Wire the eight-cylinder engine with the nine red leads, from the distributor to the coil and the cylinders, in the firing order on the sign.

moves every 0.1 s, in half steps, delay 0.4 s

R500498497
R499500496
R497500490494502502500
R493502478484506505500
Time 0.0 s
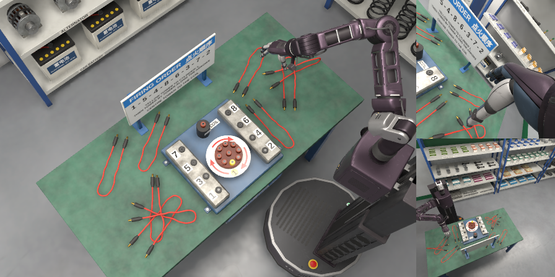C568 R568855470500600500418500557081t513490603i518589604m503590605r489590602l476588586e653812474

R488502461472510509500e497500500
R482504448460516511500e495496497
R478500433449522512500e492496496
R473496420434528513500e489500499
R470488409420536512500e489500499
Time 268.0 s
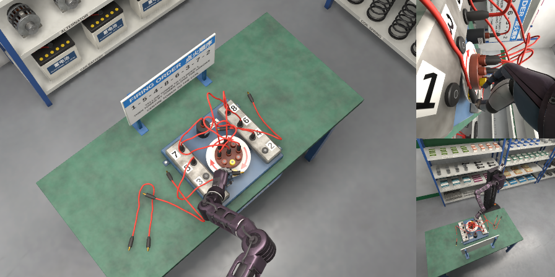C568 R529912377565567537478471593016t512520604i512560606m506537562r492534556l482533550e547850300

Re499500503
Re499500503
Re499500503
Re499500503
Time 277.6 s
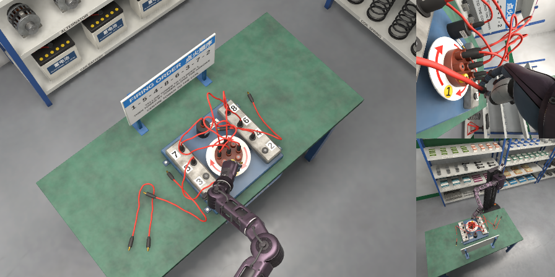C568 R535894380551583523496475597000t504544599i522554605m505538553r492535548l482535543e554843295

R501492497506532554500t512518492i501480492e516508486
R501500497510532552500t512510497i499489496
R500506496515532553500t511506499i497493498
R502512495518532551500
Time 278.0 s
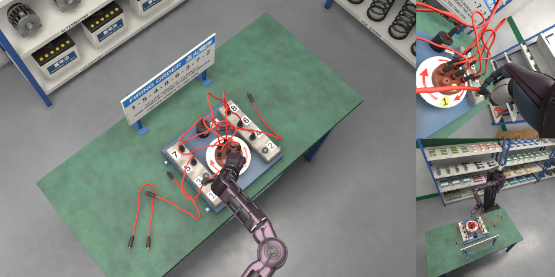C568 R533885379521597513523482596000t502540601i515555605m505538553r492536547l482535543e556842293

R499514494520534550500
R498516495524534549500t506510496
R495518498525536546500
R492524501528536544500
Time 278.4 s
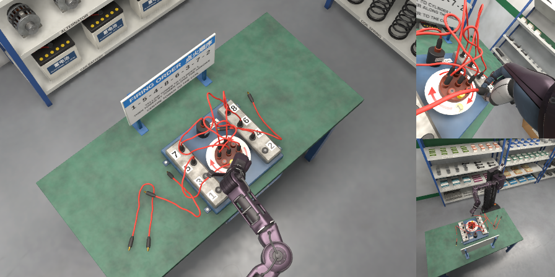C568 R533885379490598519548488587000t505538602i515556605m505537553r491536547l482535543e560843289

R488528507531536541500t504509496
R481536517531532536500
R473544532526526528500
R468548542520520520500
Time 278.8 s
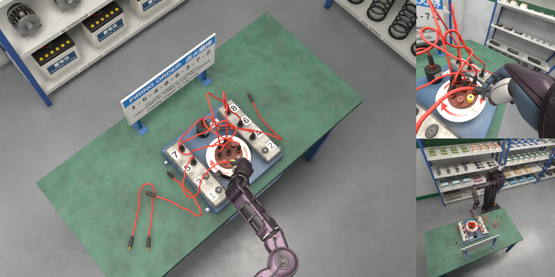C568 R532888379467586539569494572000t507537603i514557605m505537553r491536547l482535543e564844286

R469546544512514512500t504509497
R477532532508508508500t505512496i501488496
R487516515t505515494i501486495
Rt507517493i502484494
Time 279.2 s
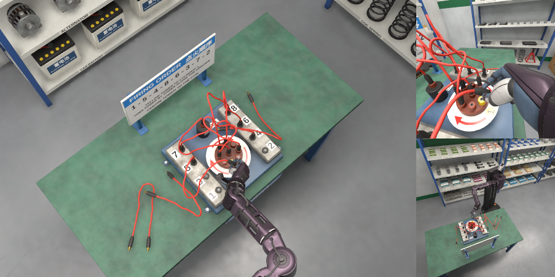C568 R528895384460569560582499557000t505537602i514556605m505537553r491536547l482535543e559848290

Rt506509497i500492497
Rt508507498i500493498
Rt512508498i499492497
hold
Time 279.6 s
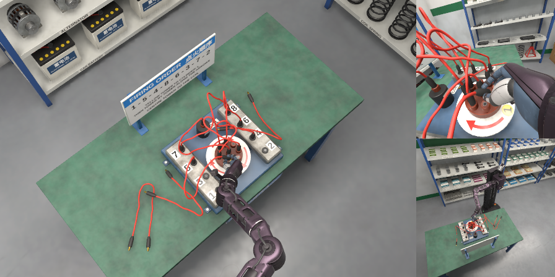C568 R524900390460564565585500553000t502539601i515555605m505537553r491536547l482535543e554849295

R502498499t511511497i500490497
Rt508510497i500491497
Rt506510497
hold
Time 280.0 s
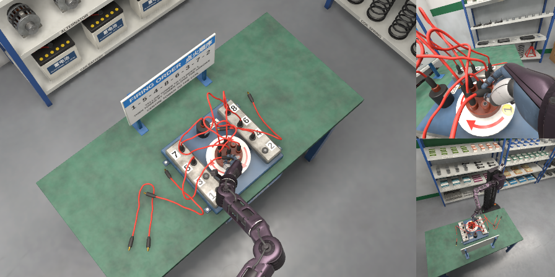C568 R524900390460564565585500552000t504538602i515556605m505537553r491536547l482535543e554849295

Rt506512496i500489497
Rt506511496i500491498
R499500498
Rt506511496i501490497
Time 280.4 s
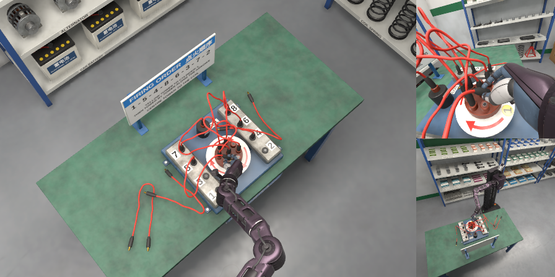C568 R525900390460564565585500552000t505538603i515556604m505537553r491536547l482535543e554849295

Ri501488497
Rt505509497i500490497
hold
hold
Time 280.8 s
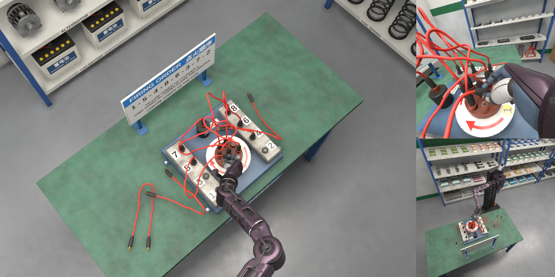C568 R525900390460564565585500552000t505538602i514556605m505537553r491536547l482535543e554849295

hold
hold
hold
Ri501491497
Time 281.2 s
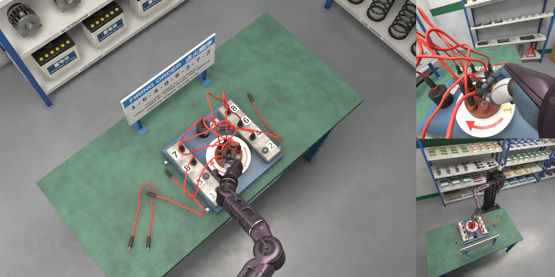C568 R525901390460564565585500552000t503538602i514555605m505537553r491536547l482535543e554849295

hold
Rt506510496
Rt505510497
hold
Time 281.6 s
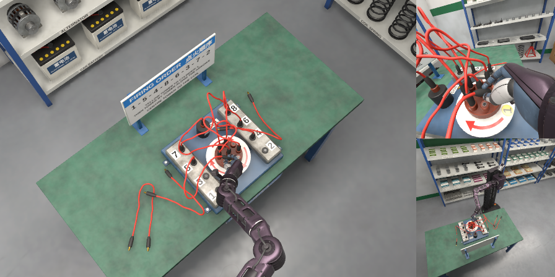C568 R525901390460564565585500552000t503538602i514555605m505537553r491536547l482535543e554849295

hold
Rt506509497
hold
hold
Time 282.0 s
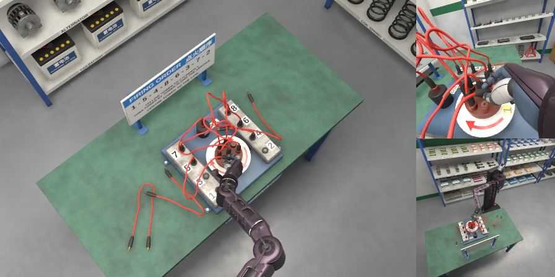C568 R525901390460564565585500552000t502539602i515555605m505537553r491536547l482535543e554849295

hold
Rt506510496i500490497
Rt506509497i500491498
Rt506510497i500490497
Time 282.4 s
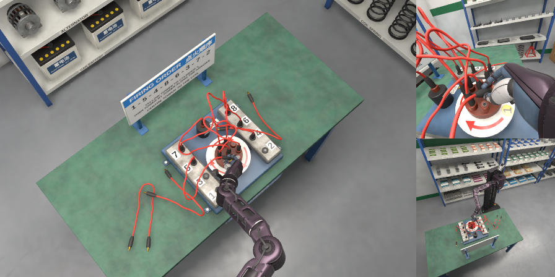C568 R525901390460564565585500552000t502539602i515555605m505537553r491536547l482535543e554849295

Rt506508498i500491498
hold
hold
Rt507509497
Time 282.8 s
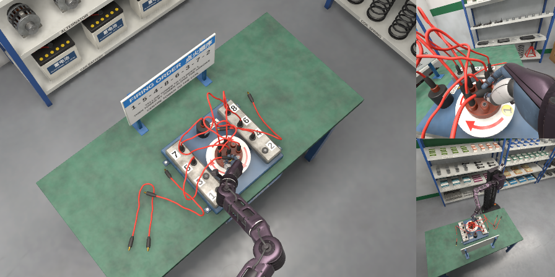C568 R525901390460564565585500552000t502539601i515555605m505537553r491536547l482535543e554849295

hold
hold
hold
hold
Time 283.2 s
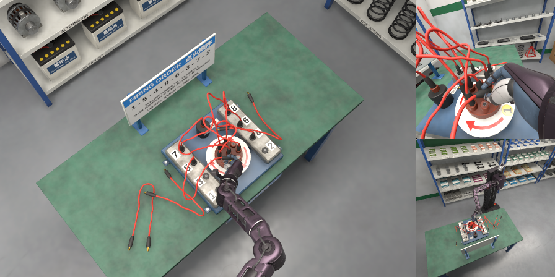C568 R525901390460564565585500552000t501539602i515555605m505537553r491536547l482535543e554849295

hold
hold
hold
hold
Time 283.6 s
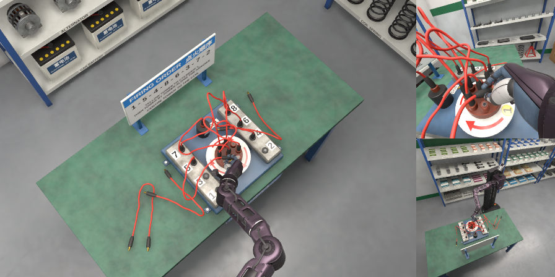C568 R525901390460564565585500552000t501539601i514555605m505537553r491536547l482535543e554849295

hold
hold
hold
hold
hold
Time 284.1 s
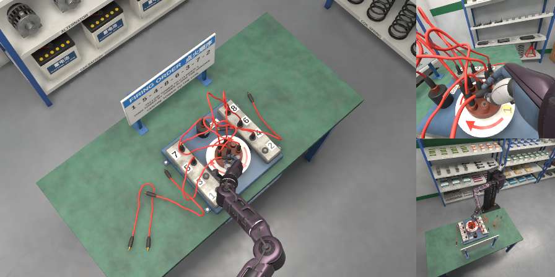C568 R525901390460564565585500552000t501539601i514555605m505537553r491536547l482535543e554849295

hold
hold
hold
hold
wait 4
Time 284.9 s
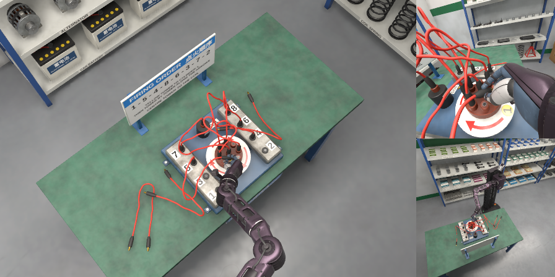C568 R525901390460564565585500552000t501539601i514555605m505537553r491536547l482535543e554849295

hold
hold
hold
hold
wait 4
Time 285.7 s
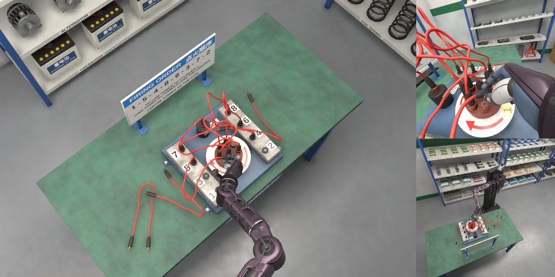C568 R525901390460564565585500552000t501539601i514555605m505537553r491536547l482535543e554849295

hold
hold
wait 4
Rt506508498
R497500499503500501500
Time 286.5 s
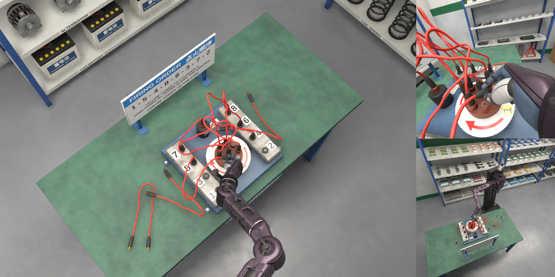C568 R525901390460564565585500552000t501539601i514555605m505537553r491536547l482535543e554849295

R494506501510500502500
R492510501516500502500
R490512502519500503500t507510497i501490497e491516504
R491510500516500502500e495520502
R493504499t507512495i501487495
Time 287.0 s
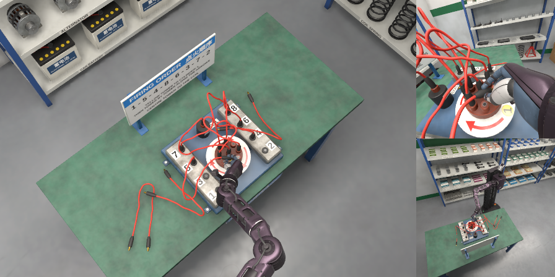C568 R525901390460563567585499552000t501539602i515555605m505537553r491536547l482535543e554849295

Rt512510497i499490496
Rt512508498i499492497
Rt512510498i499491497
hold
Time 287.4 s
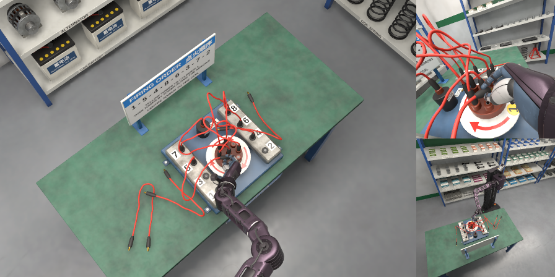C568 R523903391459555573585495552000t501540601i515554605m505538553r491536547l482535543e553852296

Rt508511497
hold
Rt507512496
Rt506512496
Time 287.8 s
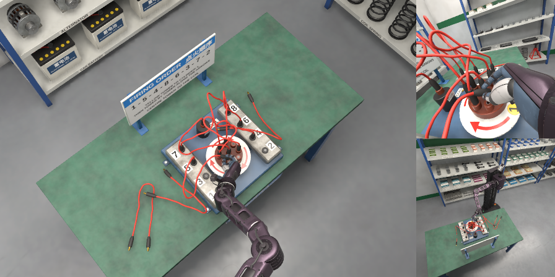C568 R523903391459555573585495552000t505538603i514556605m505537553r491536547l482535543e553851296

Ri501489497
hold
hold
Rt506511496
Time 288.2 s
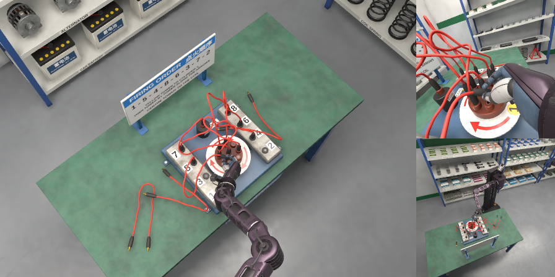C568 R523903391459555573585495552000t505538603i514556605m505537553r491536547l482535543e553851296

hold
Rt506511496
Rt506511496
hold
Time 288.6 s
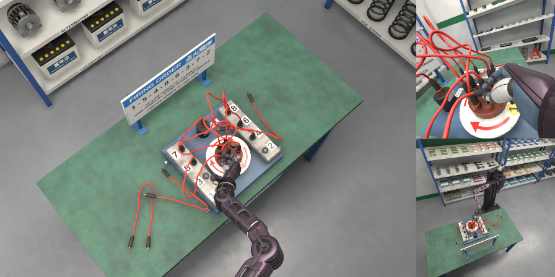C568 R523903391459555573585495552000t504538603i514555605m505537553r491536547l482535543e553851296

Rt506511496
hold
hold
hold
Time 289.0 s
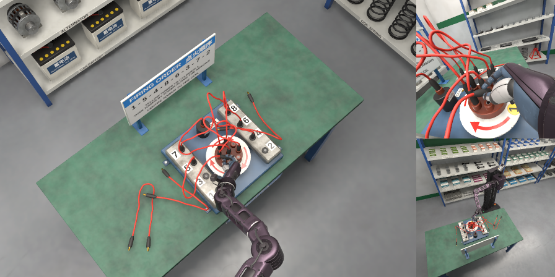C568 R523903391459555573585495552000t503539602i514555605m505537553r491536547l482535543e553851296

Rt506510497
hold
hold
hold
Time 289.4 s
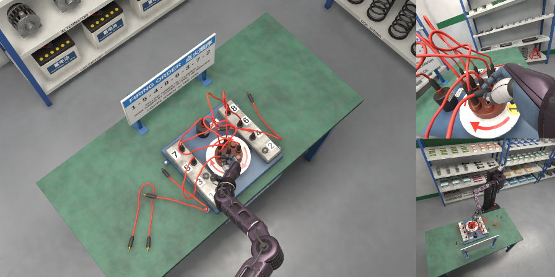C568 R523903391459555573585495552000t503539602i514555605m505538553r491536547l482535543e553851296

hold
Rt506511496
hold
hold
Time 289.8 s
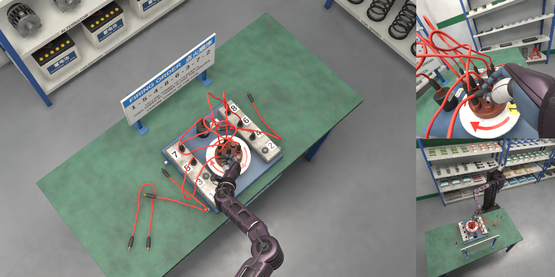C568 R523903391459555573585495552000t502539602i514555605m505538553r491536547l482535543e553851296

Rt506510497
hold
hold
hold
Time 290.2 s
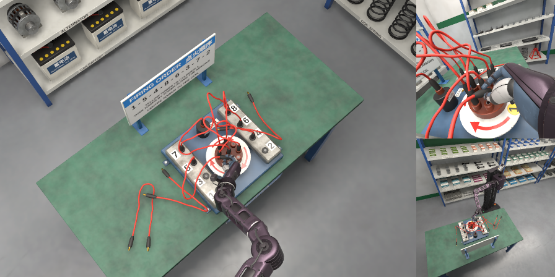C568 R523903391459555573585495552000t502539602i514555605m505538553r491536547l482535543e553851296

hold
hold
hold
hold
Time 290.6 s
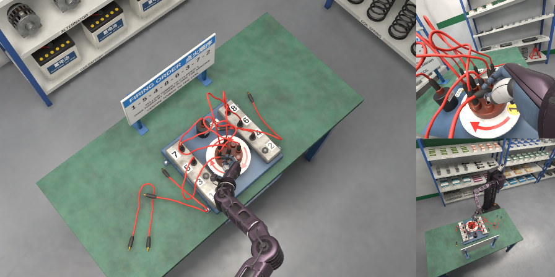C568 R523903391459555573585495552000t501539602i514555605m505538553r491536547l482535543e553851296

hold
hold
hold
hold
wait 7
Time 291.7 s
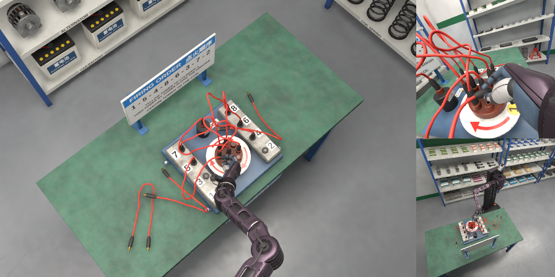C568 R523903391459555573585495552000t501539602i514555605m505538553r491536547l482535543e553851296

hold
hold
hold
hold
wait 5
